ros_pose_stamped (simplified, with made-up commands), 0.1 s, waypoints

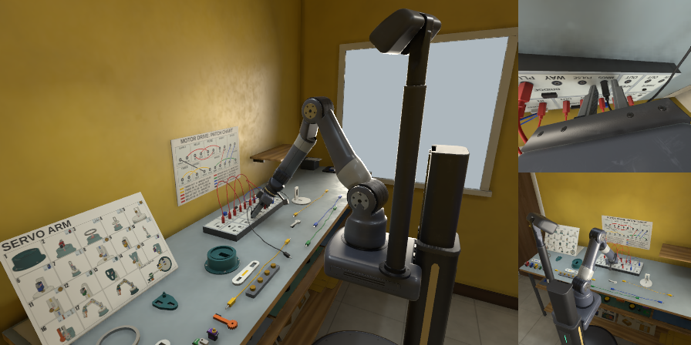R 554 -33 54, 52 28 -81, -47 88 0, 27. Base. Camera -106 1036 606, 49 -83 -27, -87 -50 -3
pose: {position: {x: 0.5542, y: -0.0333, z: 0.0537}, orientation: {x: -0.229, y: 0.924, z: 0.076, w: 0.298}}
gripper: {position: 0.0266}
base: {forward: 0.0000, left: 0.0000, turn_left: 0.000}

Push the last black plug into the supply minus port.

pose: {position: {x: 0.5419, y: -0.0385, z: 0.0702}, orientation: {x: -0.208, y: 0.940, z: 0.060, w: 0.264}}
gripper: {position: 0.0301}
base: {forward: 0.0000, left: 0.0002, turn_left: 0.000}
